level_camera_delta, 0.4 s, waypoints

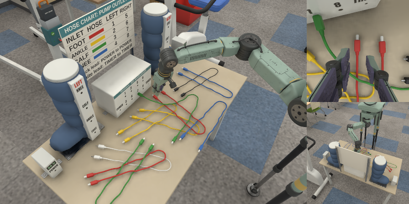R 41 828 802, -14 98 16, 75 0 66, 27. Base. Camera 913, 1 76 65, 100 -2 0

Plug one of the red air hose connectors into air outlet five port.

R493525507 B500500500
